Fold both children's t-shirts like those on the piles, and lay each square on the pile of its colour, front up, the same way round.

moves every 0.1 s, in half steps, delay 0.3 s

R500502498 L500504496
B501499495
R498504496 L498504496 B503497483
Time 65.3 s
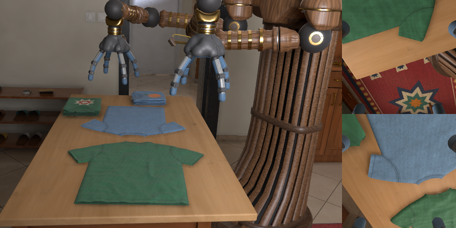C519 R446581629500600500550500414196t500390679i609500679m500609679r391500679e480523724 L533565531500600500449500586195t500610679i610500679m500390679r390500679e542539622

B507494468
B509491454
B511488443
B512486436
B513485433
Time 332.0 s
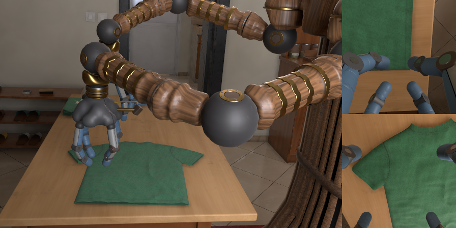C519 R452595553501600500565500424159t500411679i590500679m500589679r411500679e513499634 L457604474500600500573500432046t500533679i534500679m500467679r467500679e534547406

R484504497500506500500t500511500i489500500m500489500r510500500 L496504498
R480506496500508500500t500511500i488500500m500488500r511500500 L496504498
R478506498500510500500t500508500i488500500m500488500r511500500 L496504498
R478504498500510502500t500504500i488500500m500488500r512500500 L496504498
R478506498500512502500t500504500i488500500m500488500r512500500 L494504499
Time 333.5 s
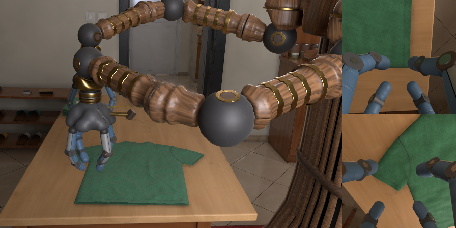C519 R436600551501600500543500410085t500443679i549500679m500548679r451500679e508506623 L452608473500600500573500432046t500533679i534500679m500467679r467500679e533548408

R480516496500516502500t500511500i495500500m500496500r505500500 L496512498
R482520498500516502500t500506498i490500497m500490497r510500497 L494512497
R484520499500516500500t500502500i498500500m500498500r502500500 L494514499
R486520499500518500500t500501500r499500500 L496516500
R486522499500518502500 L498516500
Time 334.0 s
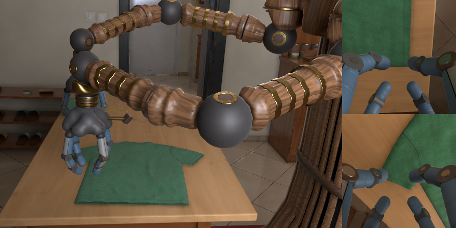C519 R430604550500600500528500404052t500463679i536500679m500535679r465500679e505510618 L450611473500600500573500432046t500533679i534500679m500467679r467500679e533550409

R488522499500516502500t500501500 L498514500
R488522499500516502500 L496514500500498502500
R490522499500516502500 L496516500
R492522499500516500500e494512475 L498518498
R494524497500516500500 L498518498
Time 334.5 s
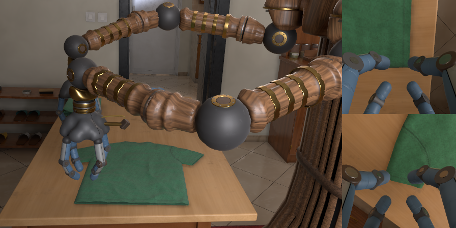C519 R425610550500600500512500401047t500466679i533500679m500532679r467500679e504515614 L448615472500600500573500432046t500533679i534500679m500467679r467500679e532552410

R494522497500516502500 L500518500500500500500
R496524500500516502500 L500518500e493498509
R496522502500516500500 L500516500
R496522502500516500500 L498516500
R498522500500514502500 L500518500
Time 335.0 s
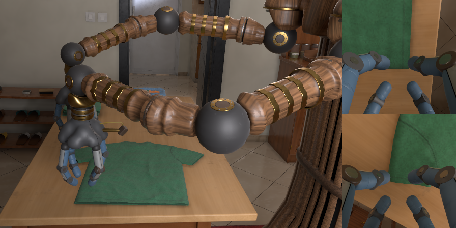C519 R422617549500600500496500400047t500466679i533500679m500533679r467500679e503518610 L447619472500600500574500433046t500533679i534500679m500467679r467500679e532554411

R498522500500512502500 L500518500
R500520500500508500500 L502516500
R500520500 L502516500
R502520500 L500516500
R502518500 L500514500
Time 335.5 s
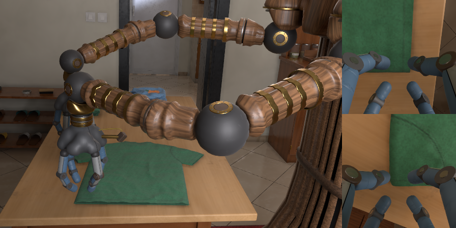C519 R420623549500600500482500402047t500466679i533500679m500533679r467500679e502523608 L446624472500600500574500433046t500533679i534500679m500467679r467500679e532555412

R502516502 L502514500
R502514502 L502514500
R502514500e495508484 L502512500
R502512500 L502510500
R502506500
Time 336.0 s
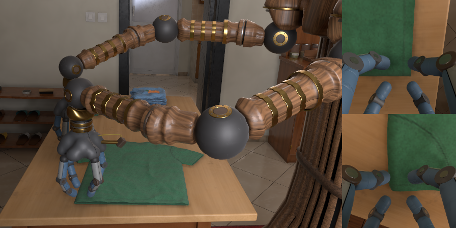C519 R420628549500600500481500402047t500466679i533500679m500533679r467500679e502526607 L446628472500600500574500432046t500533679i534500679m500467679r467500679e533558412

hold
hold
hold
hold
hold
hold
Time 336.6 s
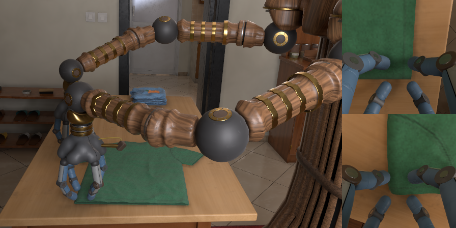C519 R420630549500600500481500402047t500466679i533500679m500533679r467500679e502527606 L446630472500600500574500433046t500533679i534500679m500467679r467500679e533559413

L502498500
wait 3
R504504498m500501500 L502504502m500499500r499500500
R504506496 L504508502
R506508497 L504510500
R506510497 L504510500
R506510497 L504510500
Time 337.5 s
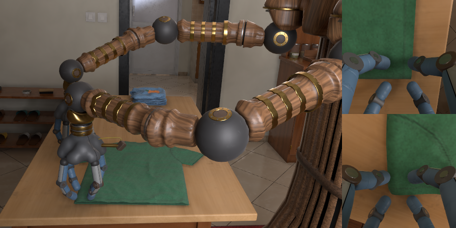C519 R420631548500600500481500402047t500466679i533500679m500533679r467500679e502527606 L446630472500600500574500433047t500533679i534500679m500467679r467500679e533559413

R504508496 L504508500
R504504498
L502502502
hold
hold
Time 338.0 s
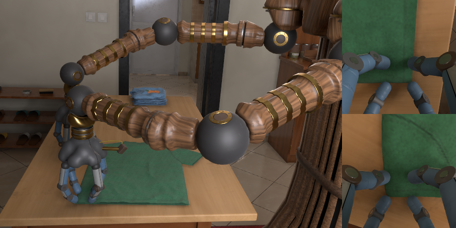C519 R421633547500600500481500402048t500466679i533500679m500533679r467500679e502529606 L447633472500600500574500433047t500533679i534500679m500466679r466500679e533560413

hold
R502504500 L502502500
R502506500 L502504500
R502508500
R502508502 L502502500
R502508502 L502504500
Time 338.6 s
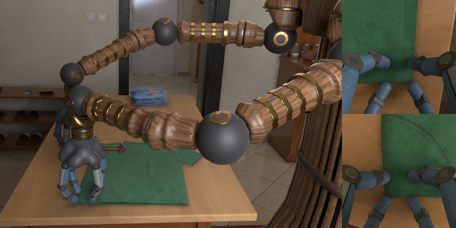C519 R421633547500600500481500402048t500466679i533500679m500533679r467500679e502529606 L447633472500600500574500433047t500533679i534500679m500466679r466500679e533560413

R502510502i501501500
L502504500t500501500
Rt500502500i499501500m500499500r501500500 L502506500t500499500i499500500m500501500r501500500
R504508500t500504499i494500498m500494498r506500498 L502506502i498500500m500502500r502500500
R506508501t500509496i486500494m500487494r514500494 Lt500497499i495500498m500506498r505500498
Rt500515492i477500489m500478489r523500488 L504506502t500491496i487500494m500514494r513500494
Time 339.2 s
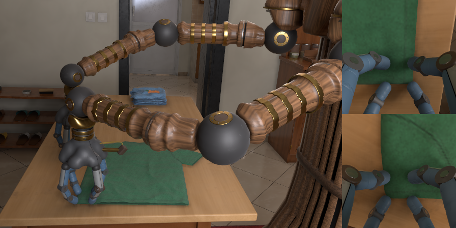C519 R421634547500600500481500402047t500467679i533500678m500533678r467500679e502530605 L447634472500600500574500433047t500533679i533500679m500466679r466500679e533561413

R504506500t500518491i475500486m500475486r525500486 Lt500486493i479500490m500521490r520500490
R506502501t500514493i481500489m500481489r519500489 L504504504t500481490i473500485m500527485r527500485
R506500501i489500495m500488494r512501494 L506502505t500485492i478500487m500521487r521500488
R506502501t500508497m499488494r512501494 L506502503t500491496i487500493m500513492r513499493
R506506501i490501495m499487493 L504504500t500492497m499513493r512499494
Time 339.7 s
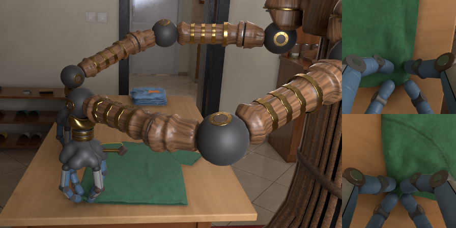C519 R421635547500600500481500402011t500483671i512500669m500513669r487499669e502530606 L447634472500600500574500433024t500524675i521500674m500479674r479500674e533561413

R506508501t500509495i490501494m499486492r514501492 L504506502
R506508501t500510495i489501494m499485492 L504508504t500491496i490499495m499515492r514499493
Rr515501492 L504508504i489499494m499515491r515499492
R506508501i489501493m499485491 L504510504t500490495m499516490r515499491
R506508501t500511494i488501492m499484490r516501490 L504510504i488499492m499517489r516499490
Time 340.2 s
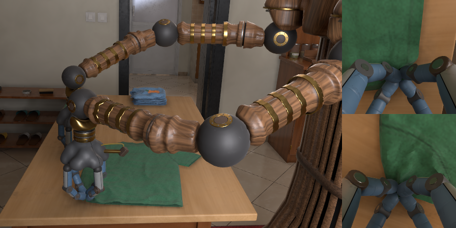C519 R422636547500600500481500402009t500484672i509499669m501513670r488499670e502530606 L448635473500600500574500433007t500515672i508501668m501488671r488501670e534562413

R508508501 L504508504t500490494
Rm498483490 L504508504r517500490
R506506499i487500492r517500490 L506508505
R508506499t500511494 L506506505
L506506505i487499492
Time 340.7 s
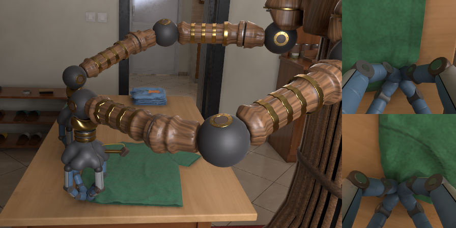C519 R423635547500600500481500402008t500485673i509500670m502512671r488500671e502530607 L448635473500600499574500433006t500514672i508501669m502488672r488500671e534562414

R506506501t500512493m498483489
R508506501t500513493i486501491m498482489r518501489 L506506505
Lt500490494m498517489
R506508503 L506506505
Rt500513492i485500490m498481488r519500488
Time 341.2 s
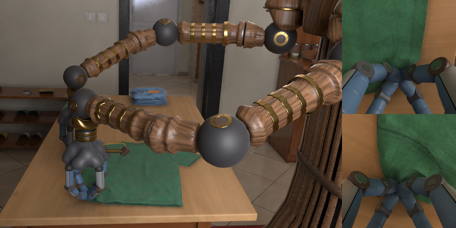C519 R424635547500600500481500402008t500485674i509499670m502512672r488499672e502530607 L448635474500600499574500433005t500514672i507501669m502488672r488500671e534563413

R506508501 L504508502t500489494
hold
Lr518500489
Rt500514492 Li486499491m498518488
hold
hold
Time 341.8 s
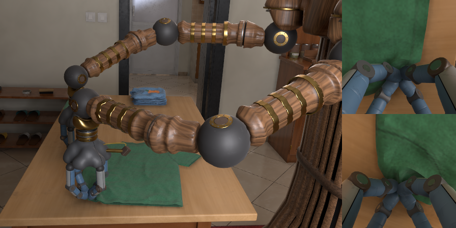C519 R424635547500600500481500402007t500485674i508500671m502512673r488500672e502529608 L449635474500600499574500433005t500513673i508501670m502488672r488500672e534563413

R504502502500500502500i484500489m498480487r520500487 L504508502500500502500
R506496501500500504500 L504508502502500504500
R506490501499500506500t500514491 L504506502501500506500m498518488
R506482501499500506500 L504504502501500508500
R508480501499500508500 L506502501499500508500t500489493
R510478503499500508500i484501489 L506500501499500508500t500488493m498518488r519500488
R512478501499500508500 L506498501501500510500
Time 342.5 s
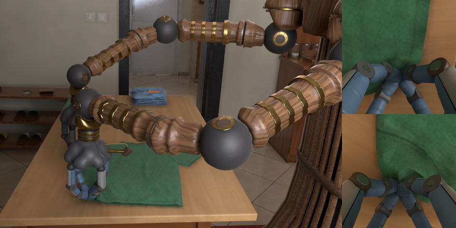C519 R425633547496600500481499402007t500485675i508499671m502512673r488500673e502527610 L449635474496600500574502433005t500513673i507501670m502489672r488500672e535563412

R514476501499500508500e503468510 L506496501501500510500
R518476502499500508500e505466512 L506496501501500510500m498519488
R520476500499500510500 L506494501499500510500i485499490
R524478500499500510500 L506494501499500510500m498519487
R526476502501500510500 L508492501501500510500t500487492r520500487
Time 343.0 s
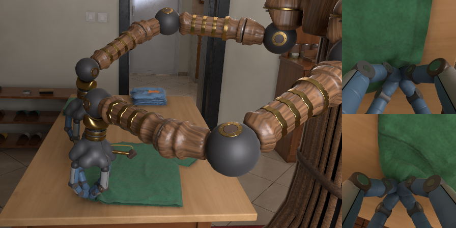C519 R427627547488599500481497402007t500485675i508499671m502512673r488500673e504519616 L449634475488599500573509433005t500513674i508501670m502489672r488500672e538565408

R528476501501500510500 L508494501501500512500
R530476501499500510500 L508494501499500512500m498519487
R534480501499500510500 L510492499499500512500
R536482501499500510500r521500487e513462513 L510492501499500512500i484498490
R538482501499500510500 L510494501501500512500
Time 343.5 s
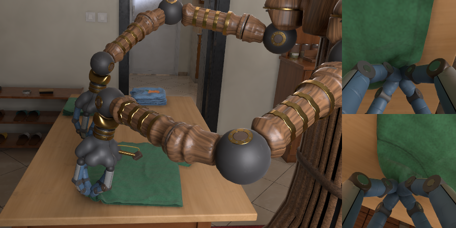C519 R434620547478598500481496402007t500485675i508499671m502512673r488500673e507509622 L451632475477597499572516433004t500513674i507502670m502489673r488500673e542566404

R540484502499500510500m498480486 L510494501501500512500e511496485
R542488502501500510500t500515491 L510494501499500512500e509494487
R542490502501500510500e510490519 L510494501499500512500r521500487
R542492500499500512500m498479486r521500486e509512531 L510494501501500512500
R542496502499500512500e509508529 L510496501501500512500
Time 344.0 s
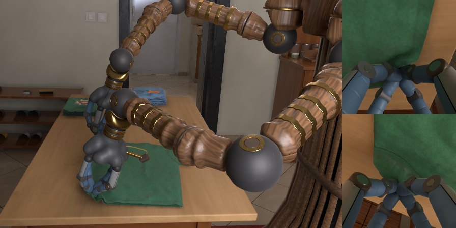C519 R443615547468595499482493402007t500485675i508499671m502512673r488500673e511499627 L453630475466594499570524433004t500514674i507502671m501489673r488500673e547567399

R542500502501500512500i483501489e507496513 L510496501499500512500i484498489m499520487
R540502500501500512500e505492507 L512498501499500512500t500486492r521500486
R538506499499500510500e503496506 L510498501501500512500
R538508501499500510500r522500486 L510498501501500512500t500486491m499520486
R536512501501500510500 L510500501499500512500t500486491i483498489r522500486
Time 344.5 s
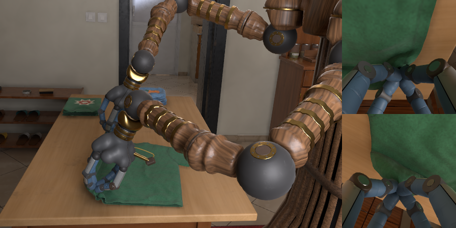C519 R454613547457590499483491402006t500486675i508499671m502511673r488500673e513498633 L455628475456590499567532432004t500514674i507502671m501490673r488500673e551569395

R532514501501500510500 L508502501499500512500
R528516502501500512500t500515490i483501488 L506500501501500512500
R528518502501500512500 L508502501499500510500t500485491
R524518500499500510500 L508502501499500510500i482498488
R520518502499500508500e496514498 L506502501499500510500m500521486
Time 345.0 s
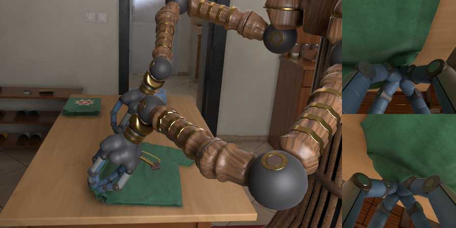C519 R463615548448586499484489402006t500486675i507499672m502511673r488500674e514500635 L456627475446584499562539433003t500513675i507502671m501490673r488500674e557572393

R518520502499500508500e495514493 L506504501501500510500t500485490r523501485
R514520499499500510500 L506504501501500510500
R512522501501500510500 L504504500499500510500m500521485
R510520501501500508500 L504504502499500508500
R508518501499500508500 L504504502499500508500
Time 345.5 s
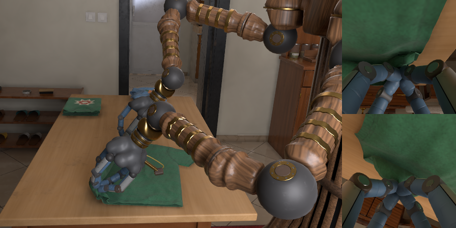C519 R468620548441580498485487402006t500486675i507499672m502511673r488500674e512506636 L457628475438578499558545433003t500513675i507501672m500490674r488499674e561576391

R506518501499500508500 L502504500499500508500
R506518501499500506500 L502504500499500508500
R504514500499500506500 L502504500499500506500
hold
R502504500 L502502500
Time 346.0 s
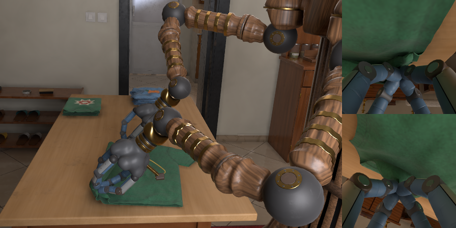C519 R470625548435576498486486402006t500486675i507499672m502511673r488500674e511513635 L457628475432573498555549432003t500513675i507502672m500490674r488499674e564579391

hold
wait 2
R506502503 L506500501
R508504503 L510502501
R510504501e499492492 L512502501
R512504501e499492492 L514502501
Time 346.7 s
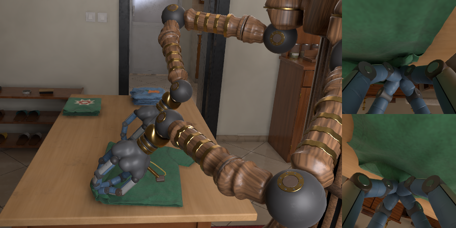C519 R470626548433574498486485402006t500486675i507499672m502511673r488500674e510516635 L458629475431572498554550432003t500513675i507502672m500490674r488499674e566581391

R514504499e500498500 L516502499
R514504501 L516502499
R514504501 L516502499
R514506501 L516502501
R514506501 L516502501
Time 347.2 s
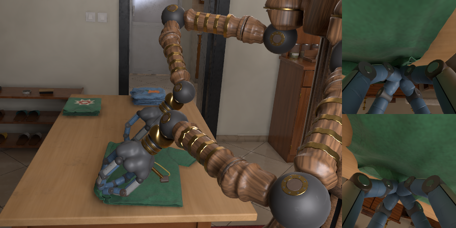C519 R473627548433574498486485402006t500486675i507499672m502511673r488500674e510517634 L461629475431572498554550432003t500513675i507502672m500490674r488499674e567582390

R512504501 L514504501
R510504501 L512502501
R508504501 L510502501
R506502501 Le498490496
L504500500
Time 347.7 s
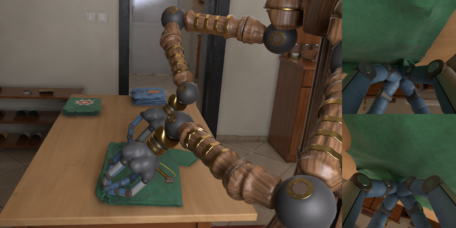C519 R476628548433574498486485402006t500486675i507499672m502511673r488500674e510518634 L465629475431572498554550432003t500513675i507502672m500490674r488499674e570583389

hold
hold
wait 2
R508502501 L502502500
R514504501
R514504501502500500500
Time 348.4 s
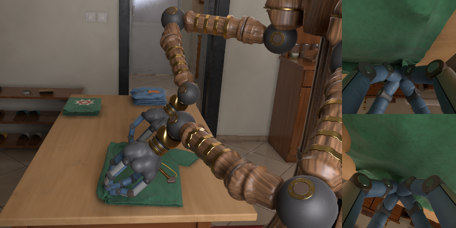C519 R477628548433574498486485402006t500486675i507499672m502511673r488500674e510519634 L466629475431572498554550432003t500513675i507502672m500490674r488499674e570583388

R510504501
hold
hold
R502500500
hold
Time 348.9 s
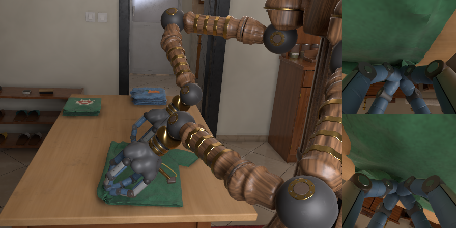C519 R479629548433574499486486402006t500486675i507499672m502511673r488500674e510520634 L466629475431572498554550432003t500513675i507502672m500490674r488499674e570583388

Rt500515491i484501489
R504500500498500500500t500508494i492501494m498487491r514500491 L504500500t500491494i490498493m500513491r514501491
R506500501498500498500t500498500i505501502m498501500r501500500 L504498500500500498500t500501500i503498502m500499500r501501500
R504500500499500492500t500485504i521501507m498516505r484500505e504478502 L502498500501500492500t500514503i519498506m500484504r486501504
R500500500501500488500t500490504i517502508m498513506r487500505e502470498 L498498500501500490500t500510503i516498507m500487505r489501505
R498500500501500486500t500488503i518501506m499517505r483500505 L498496500501500486500t500513503i517499505m500485504r484500504
R498498500499500484500t500497501i506501502m500506502r494500502 L498496502500500482500t500504501i507500502m500494502r494500502
R498498502500500482500t500494500i507500500m500507500r494500500 L498498502500500482500t500507500i508500500m500492500r492500500
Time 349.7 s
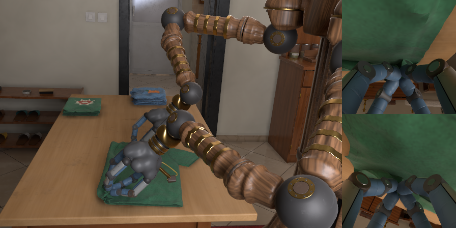C519 R480628548435576498486486402014t500482676i513499674m501515675r485500675e510518634 L466629475433574498555549432011t500517677i512501674m500486675r485500675e569582388

R500498502500500480500 L498498502500500480500i505500500m500495500e465468505
R500500500500500478500i503500500 L500498500500500476500
R500502500500500476500t500499500i501500500m500501500e504464496 L500500500500500474500t500501500
R500502500500500474500 L498502500501500472500
R500502498500500474500 L498502498501500472500
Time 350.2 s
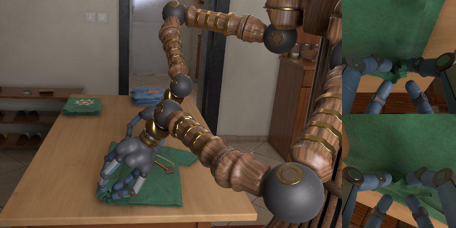C519 R479628548448586499484489402042t500469679i531500679m500531679r470500679e511512635 L466629475446584499562539432041t500531679i530500678m500470678r470500679e562576390

R500504500500500476500 L500502498501500472500
R502504502500500478500 L502502496500500474500
R506506503500500480500 L507504495500500480500
R512506501500500482500e500496498 L511506493500500482500
R520504502499500484500e500494496 L515504491499500484500
